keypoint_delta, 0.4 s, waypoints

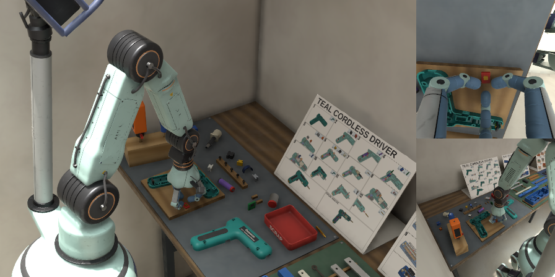R -75 1239 1348, -1 100 2, -100 -1 -9, 20, tips 0 -18 131, 17 10 131, -14 8 131. Base. Camera 1263, 0 59 80, 100 0 0

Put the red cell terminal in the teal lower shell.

R519484481478501500495494539t500500501i499499502m498501502 B500500500
